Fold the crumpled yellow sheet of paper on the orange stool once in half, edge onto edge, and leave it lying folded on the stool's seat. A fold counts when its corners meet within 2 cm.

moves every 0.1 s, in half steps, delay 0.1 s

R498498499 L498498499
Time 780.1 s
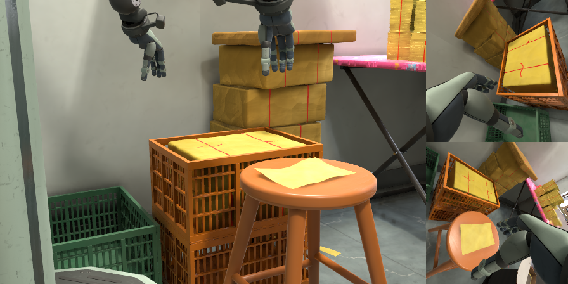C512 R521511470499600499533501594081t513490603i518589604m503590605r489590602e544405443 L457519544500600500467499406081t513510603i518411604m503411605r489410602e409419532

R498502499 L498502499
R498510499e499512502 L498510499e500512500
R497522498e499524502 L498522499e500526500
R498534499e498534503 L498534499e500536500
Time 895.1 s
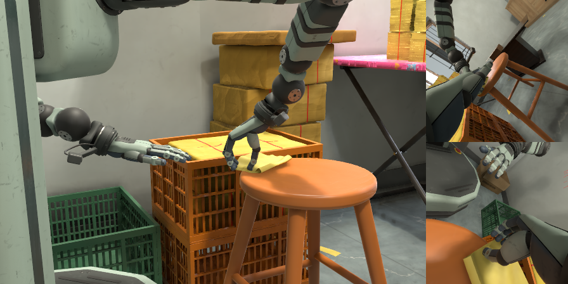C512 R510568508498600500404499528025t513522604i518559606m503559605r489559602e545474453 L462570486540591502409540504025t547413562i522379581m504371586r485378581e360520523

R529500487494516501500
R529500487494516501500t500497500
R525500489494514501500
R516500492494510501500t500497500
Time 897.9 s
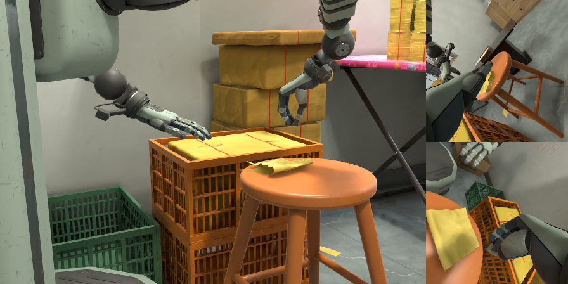C512 R540546522501600500413501550005t513531605i518548606m503548605r489548602e545465454 L471558501524597498406524523025t547413562i522379581m504371586r485378581e374497538

R488500486500462500500t500492500i500508500m500508500r500508500
R489502485500462500500t500490500i500510500m500510500r500509500
R489504485500464500500t500488500i500511500m500511500r500510500
R489506485500464500500t500488500i500512500m500511500r500511500
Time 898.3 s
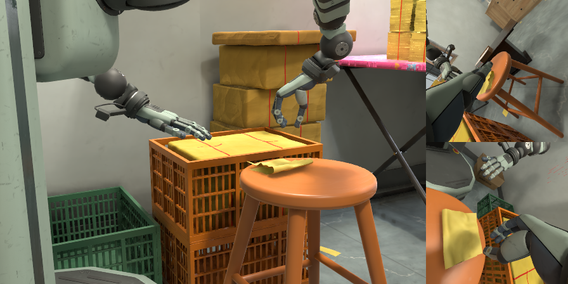C512 R538546519501600500403501525022t513522605i518557606m503557605r489557602e542463460 L471558501524597498406524523025t547413562i522379581m504371586r485378581e374498538

R491508486500462500500t500490500i500509500m500509500r500510500
R491508486498462499500
R492508484498462499500
R492508484500464500500e477484535
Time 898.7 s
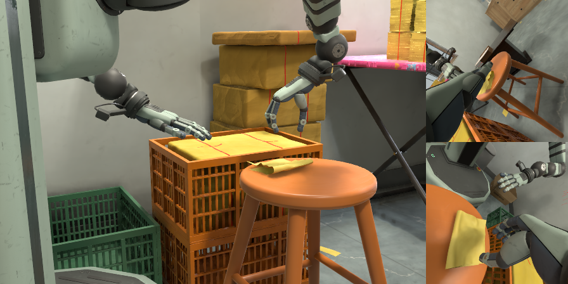C512 R536548516501600499400501498043t513512605i518567606m503567605r489567602e539460467 L471558501524597498406524523025t547413562i522379581m504371586r485378581e374498538

R492510484500464500500e475482534
R490510483500464500500
R492510484500462500500
R493512482500464500500 L500498500
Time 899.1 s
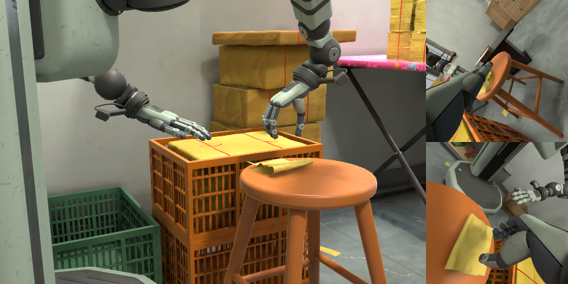C512 R535550513500600500404500472044t513511605i518567606m503567605r489568602e534457474 L471558501524597498406524523025t547413562i522379581m504371586r485378581e374498538

R497518480498464499500
R501522478498462499500
R503524480500462500500
R504522481500466500500
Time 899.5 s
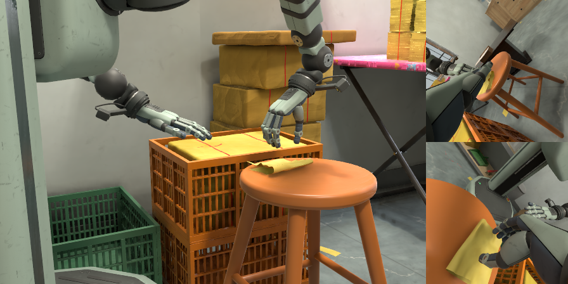C512 R535555509501600499416500447044t513511605i518567606m503567605r489568602e528457481 L471558501524597498406524523025t547413562i522379581m504371586r485378581e374498538

R502514487500480500500
hold
hold
R500498500501500498500
hold
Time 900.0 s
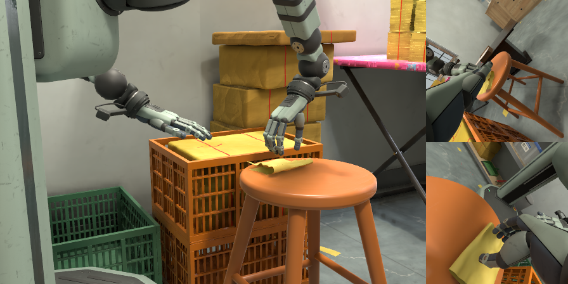C512 R535557507500600499423500436044t513511605i518567606m503567605r489568602e524457485 L471558501524597498406524523025t547413562i522379581m504371586r485378581e374498538

hold
R499510494499508502500
R500520490498516503500
R502524487498516503500
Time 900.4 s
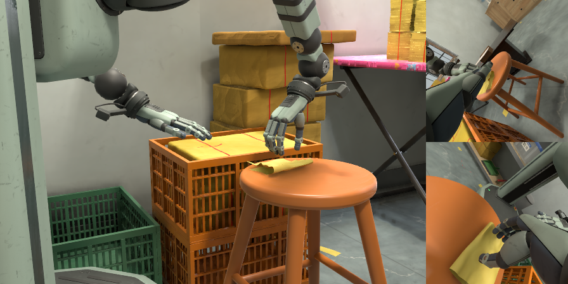C512 R536558507501600499422500438044t513511605i518567606m503567605r489568602e525458485 L471558501524597498406524523025t547413562i522379581m504371586r485378581e374498538

R502520487499510502500
R504514488
R507512488500502500500
R507512490
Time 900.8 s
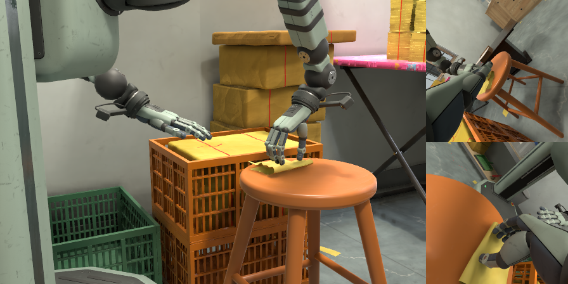C512 R536563504499600498417498444044t513511605i518567606m503567605r489568602e528462483 L471558501524597498406524523025t547413562i522379581m504371586r485378581e374498538

R506510492e497516508
R503510492e495512506
R502508494
R500508497
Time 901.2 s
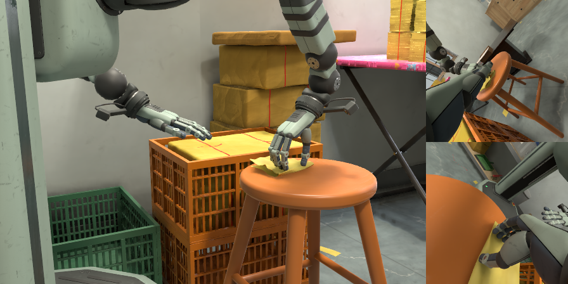C512 R538566502499600498417498445044t513511605i518567606m503567605r489568602e528464483 L471558502524597498406524523025t547413562i522379581m504371586r485378581e374497538

R501506496
R500504497i500501499
R500504497
R498502499
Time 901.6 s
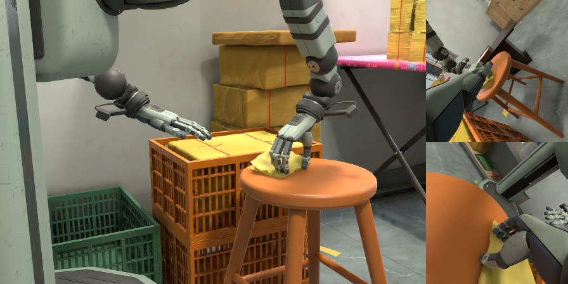C512 R538567502499600498417498445044t513511605i518567606m503567605r489568602e528466483 L471558501524597498406524523025t547413562i522379581m504371586r485378581e374498538

hold
hold
hold
Rm500501500
R498496499i500500501
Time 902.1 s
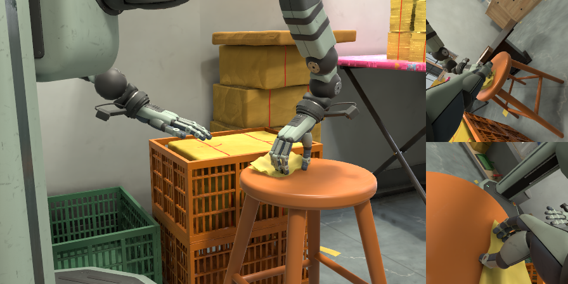C512 R538568502499600498417498445044t513511605i518568605m503567605r489568602e528466483 L471558501524597498406524523025t547413562i522379581m504371586r485378581e374498538

R497490500
R496482502
R495478504e494490505
R494470508e491484506
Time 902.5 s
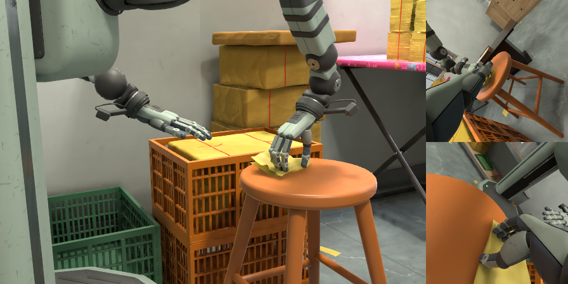C512 R538565502499600498417498445045t513511605i518568606m503568605r489568602e528464483 L471558501524597498406524523025t547413562i522379581m504371586r485378581e374498538

R493462510500498500500e491480506
R493458512500494500500e488476506
R495458514500492500500
R496466512500492500500
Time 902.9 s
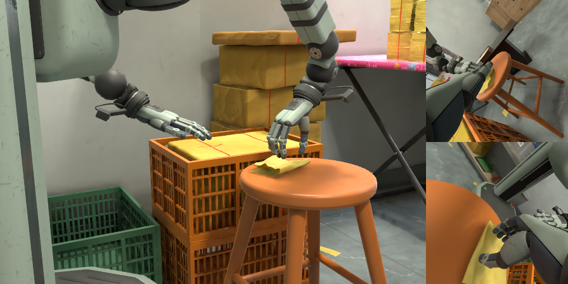C512 R537558505499600498418498442045t513511605i518568606m503568605r489568602e526460484 L471558501524597498406524523025t547413562i522379581m504371586r485378581e374498538

hold
hold
hold
R499500504t500503500i500497500m500496500r500496500
R501502508501502498500t500507500i500493500m500493500r500493500
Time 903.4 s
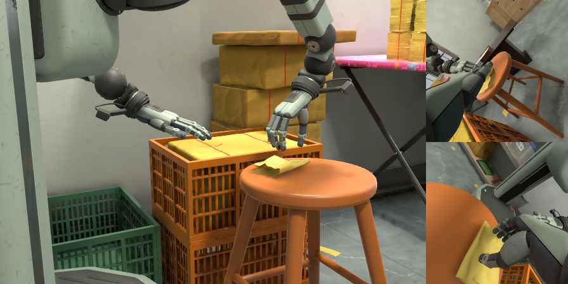C512 R537555506499600498420498440045t513511605i518568606m503568605r489568602e525457485 L471558502524597498406524523025t547413562i522379581m504371586r485378581e374498538

R502502511502502497500t500510500i500490500m500490500r500490500
R502504511t500511500i500489500m500489500r500489500
R502504511502500497500t500511500i500489500m500489500r500489500
R501506508502500497500t500511500m500489500r500494500
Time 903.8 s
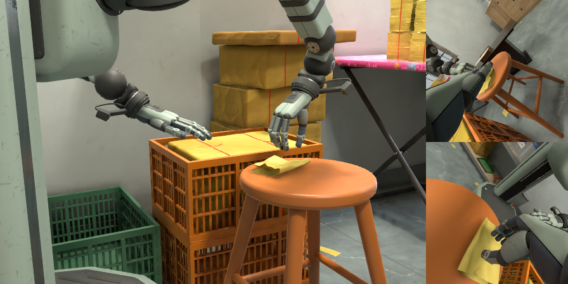C512 R538556508500600499419499441027t513519605i518558606m503558605r489558602e525459485 L471558501524597498406524523025t547413562i522379581m504371586r485378581e374498538

R501506508t500504500i500493500m500495500r500495500
R502508507501500498500t500504500m500496500r500496500
R501508506t500504498i500495498m500498499
R500510503501500498500t501511496i500493497m500496498
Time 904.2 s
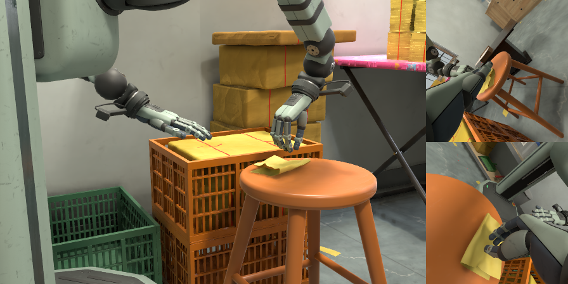C512 R538558510502600500419501441009t513528605i518549606m503549606r489550602e525461486 L471558501524597498406524523025t547413562i522379581m504371586r485378581e374498538

R502510501t500502500i500500499m500499500
R504512498i500502501
R505512496
R508512493m500501500
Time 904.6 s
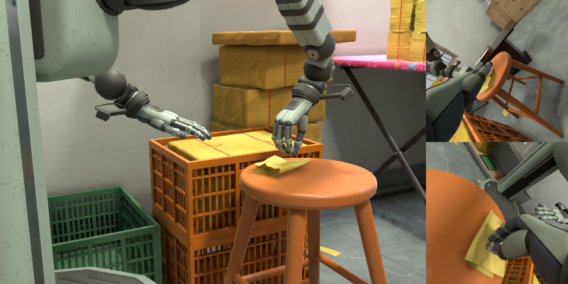C512 R539560511502600500419502441002t513533604i518547604m503547605r489548602e525463486 L471558501524597498406524523025t547413562i522379581m504371586r485378581e374498538

R509508492
R508508489
R509506487
R509506487
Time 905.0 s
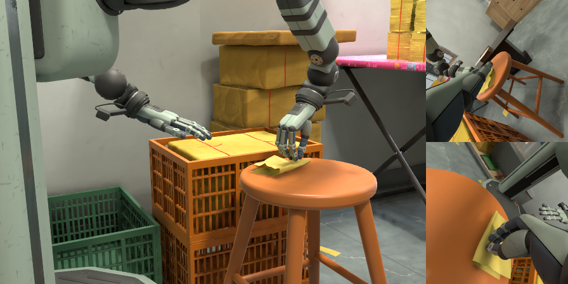C512 R541563509502600500419502441004t513531605i518548605m503548605r489548602e526466485 L471558501524597498406524523025t547413562i522379581m504371586r485378581e374497538

R508506489
R506508492
R505508494
R505508494
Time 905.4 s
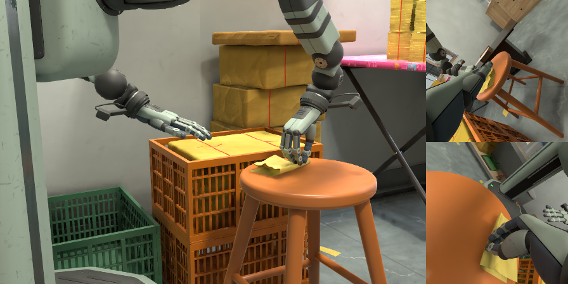C512 R543565507502600501419502441004t513531605i518548605m503548605r489548602e527467485 L471558501524597498406524523025t547413562i522379581m504371586r485378581e374498538

R505506494
R503506492
R502504494
R501504496
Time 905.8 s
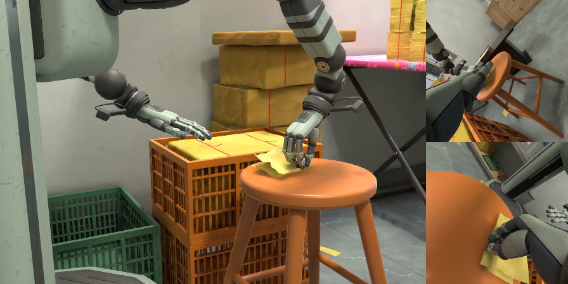C512 R544566506502600501419502441004t513531605i518548605m503548605r489548602e527469484 L471558501524597498406524523025t547413562i522379581m504371586r485378581e374498538

R500504497
R500504497
hold
hold
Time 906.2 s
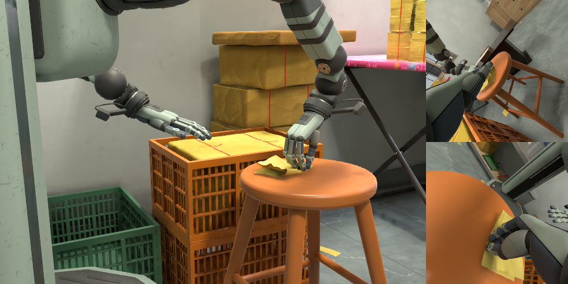C512 R545567506502600501419502441004t513531605i518548605m503548605r489548602e528470484 L471558501524597498406524523025t547413562i522379581m504371586r485378581e374497538

Rt500499500m500500501
R500500497
R498494499
R496488499
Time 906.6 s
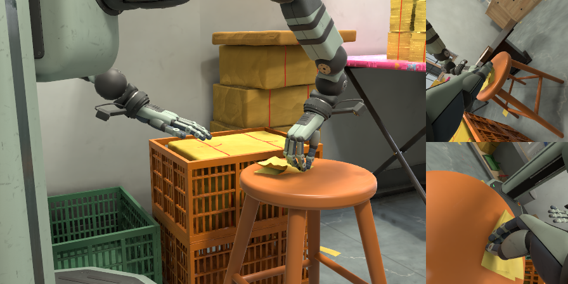C512 R545567506502600501419502441004t512531604i518548605m503548606r489548602e528470484 L471558501524597498406524523025t547413562i522379581m504371586r485378581e374498538

R493480502
R492474501
R488466499
R484460495m500500499
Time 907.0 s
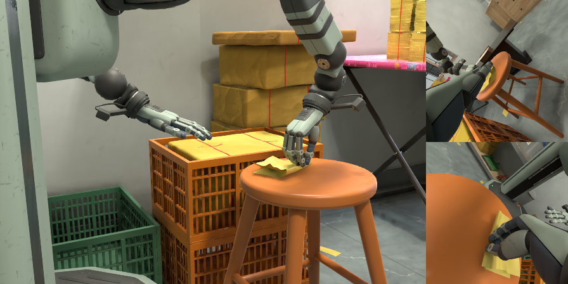C512 R544564506502600501419502441005t512530605i518548605m503548606r489548602e527467484 L471558501524597498406524523025t547413562i522379581m504371586r485378581e374498538

R479456492
R479458487
R487474491
R494490495
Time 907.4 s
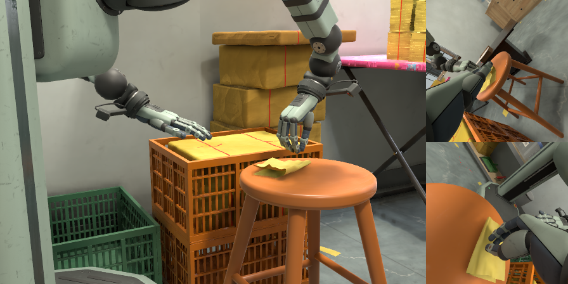C512 R540556504502600501419502441005t512530605i518548605m503548605r489548602e525457484 L471558501524597498406524523025t547413562i522379581m504371586r485378581e374497538

hold
hold
R500500500 L535504493
R503504500501498498500 L573510489498500499500
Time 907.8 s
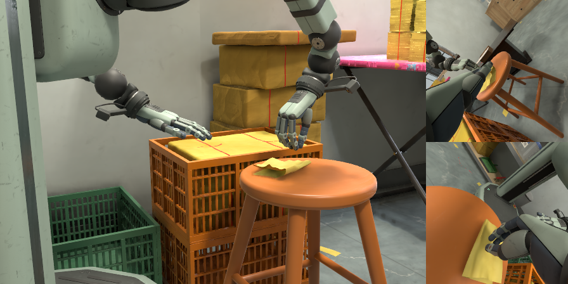C512 R540555504502600501419502441005t512530605i518548605m503548605r489548602e525455484 L471558502524597498406524523025t547413562i522379581m504371586r485378581e374497538

R504508498501496498500 L592516486497500498500e586520481
R504506498 L590518489497498498500e581524475
R501504498501496498500 L586520491498498496500e577524470
R501504498 L585522493499500494500e572522466
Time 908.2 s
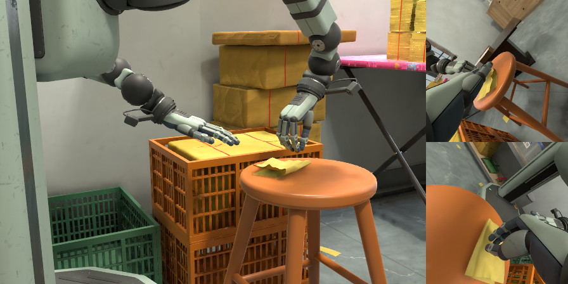C512 R541556504503600501420503440005t512530605i518548605m503548605r489548602e524456485 L488561499525597496406525522025t547413562i522379581m504371586r485378581e390501535

R501506498501496498500 L571520495499500494500
R504506498 L554518497499500494500
L544518500499500494500
L542518501500500493500
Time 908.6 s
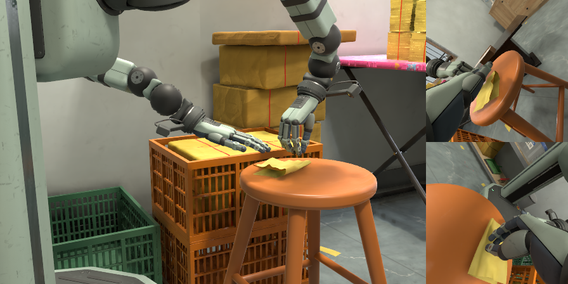C512 R542558504504600502422504438005t512530605i518548605m503548605r489548602e524458485 L504566498528596495407528522025t547413562i522379581m504371586r485378581e403504528

L540520500499500492500
L537520500499500492500
L524512501
hold
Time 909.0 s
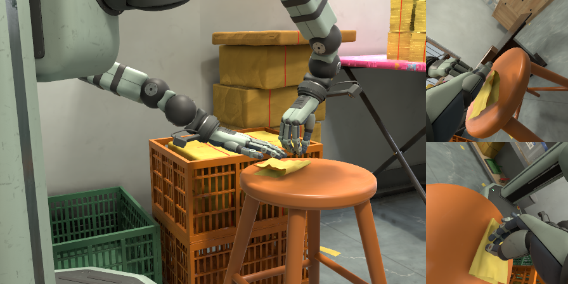C512 R542558504504600502422504438005t512530605i518548605m503548605r489548602e524458485 L513571498533594494408533521025t547413562i522379581m504371586r485378581e410507522

hold
hold
L498500499
L498506499
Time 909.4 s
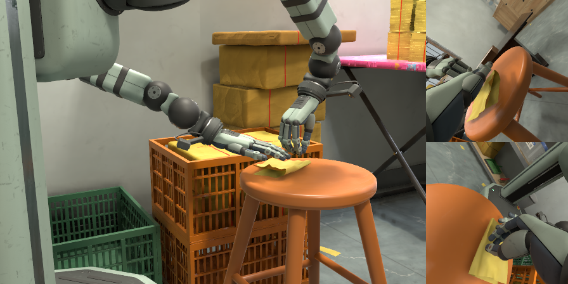C512 R542558504504600502422504438005t512530605i518548605m503548605r489548602e524458485 L514571498533594494408534521025t547413562i522379581m504371586r485378581e411508521

L498510499500500497500
L500510497
L500510497
L501510496500500497500
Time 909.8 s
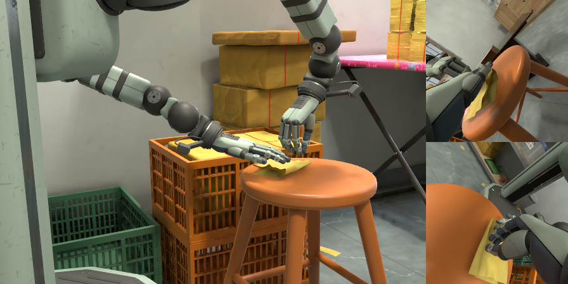C512 R542558504504600502422504438005t512530605i518548605m503548605r489548602e524458485 L514573498534594494409535521025t547413562i522379581m504371586r485378581e411509521

L501510496
L502508497
L504506495e504512488
L505506494498500499500
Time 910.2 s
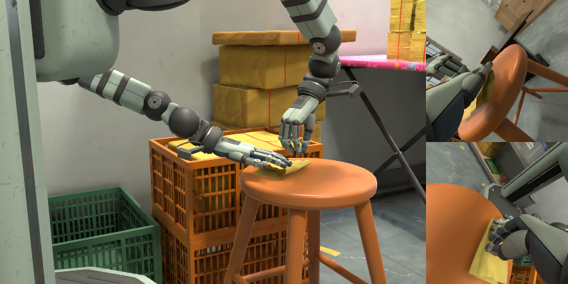C512 R542558504504600502422504438005t512530605i518548605m503548605r489548602e524458485 L515575498535593494409536521025t547413562i522379581m504371586r485378581e412510519

L505506494
L505506496
L504508495498500499500
L504508495
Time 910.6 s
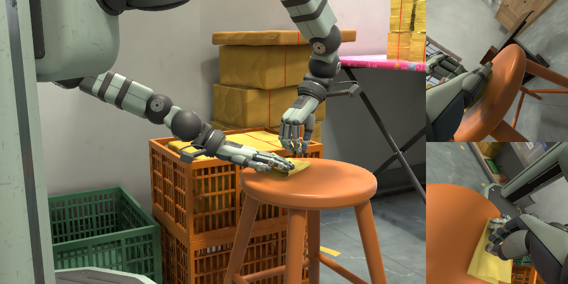C512 R542558504504600502422504438005t512530605i518548605m503548605r489548602e524458485 L516577497536593493409536521025t547413562i522379581m504371586r485378581e413512517

L502506497500500497500
L501506498
L501508498
L501508496498500499500
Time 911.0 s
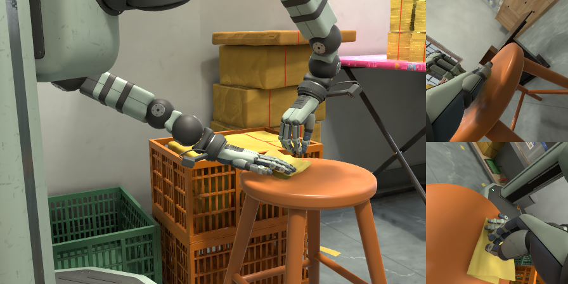C512 R542558504504600502422504438005t512530605i518548605m503548605r489548602e524458485 L517579496537593492410538521025t547413562i522379581m504371585r485378581e414514515

L501506496
L500504497
L500504500
L499504502
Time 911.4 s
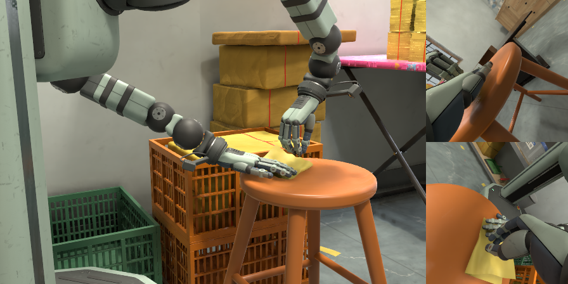C512 R542558504504600502422504438005t512530605i518548605m503548605r489548602e524458485 L517580495537592491410538520025t547413562i522379581m504371585r485378581e414515514

L497504500
L498504499m500501502
L498504499
L498504499r500500501
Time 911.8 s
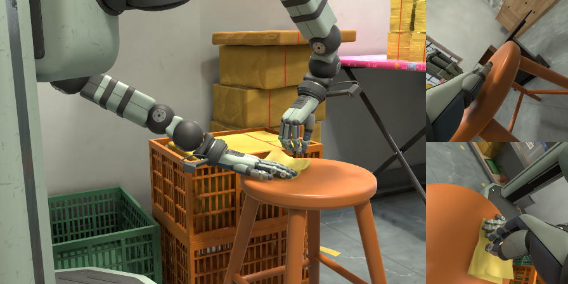C512 R542558504504600502422504438005t512530605i518548605m503548605r489548602e524458485 L518581496538592492410539520026t547413562i522379581m504370584r485378581e415515513

L497506500m500502503
L498506499i500501501
L498506499m499502502r500502502
hold
